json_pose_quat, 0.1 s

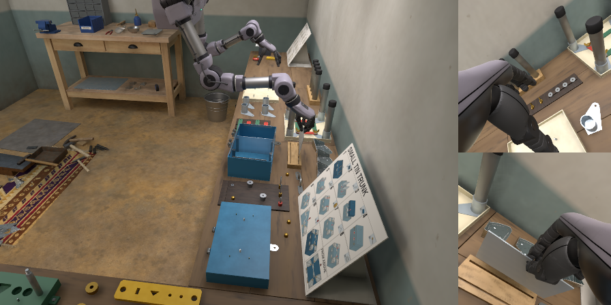R 597 -301 951, 0 0 -100, 100 -2 0, 0, tips 15 41 123, 21 52 126, 5 52 124, -12 41 58, -27 38 53. L 424 293 1048, 0 0 -100, -100 0 0, 96, tips 15 12 123, 26 -105 124, 5 -106 125, -16 -106 122, -40 -102 103. Base. Camera 427 -1549 1623, -11 83 -55, 99 13 0
{"right": {"position": [0.597, -0.301, 0.951], "rotation": [0.001, -0.715, -0.699, -0.001], "gripper": 0.000, "thumb": [0.015, 0.041, 0.123], "index": [0.021, 0.052, 0.126], "middle": [0.005, 0.052, 0.124], "ring": [-0.012, 0.041, 0.058], "little": [-0.027, 0.038, 0.053]}, "left": {"position": [0.424, 0.293, 1.048], "rotation": [0.000, 0.707, -0.707, 0.000], "gripper": 0.096, "thumb": [0.015, 0.012, 0.123], "index": [0.026, -0.105, 0.124], "middle": [0.005, -0.106, 0.125], "ring": [-0.016, -0.106, 0.122], "little": [-0.040, -0.102, 0.103]}, "base": [0.000, 0.000, 0.000]}

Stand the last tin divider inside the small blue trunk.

{"right": {"position": [0.590, -0.304, 0.996], "rotation": [0.001, -0.694, -0.720, -0.001], "thumb": [0.019, 0.069, 0.109], "index": [0.020, 0.034, 0.118], "middle": [0.005, 0.039, 0.117], "ring": [-0.011, 0.042, 0.057], "little": [-0.027, 0.039, 0.052]}, "left": {"position": [0.424, 0.292, 1.048]}}
